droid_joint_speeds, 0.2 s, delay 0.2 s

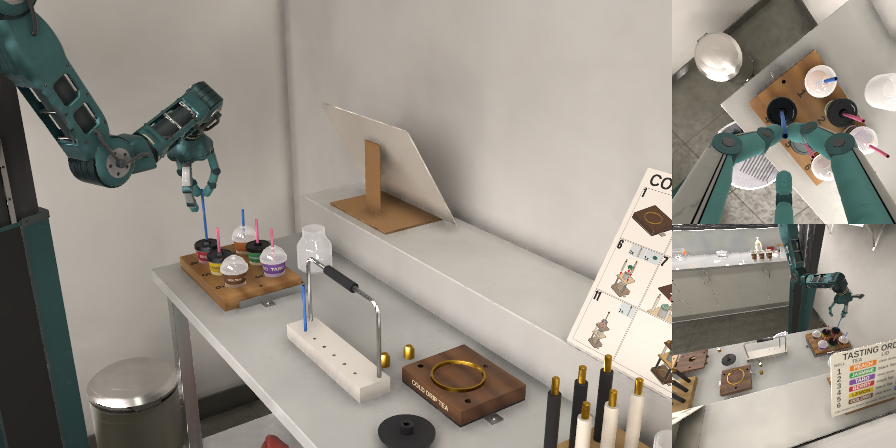R joints -92 20 89 44 -92 96, -25 460 197, -8 23 -97, 100 1 -8, 35, tips 0 -10 153, 10 6 154, -48 28 152. Torso joints 839. Base. Camera 1189 -642 736, -57 74 -36, 80 60 -3

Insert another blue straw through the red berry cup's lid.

[0.00, -0.01, -0.07, 0.00, 0.06, -0.06, 0.86, 0.000, 0.000, 0.000, 0.000, 0.000, 0.000, 0.000, 0.000, 0.000, 0.000, 0.000, 0.000, 0.00]
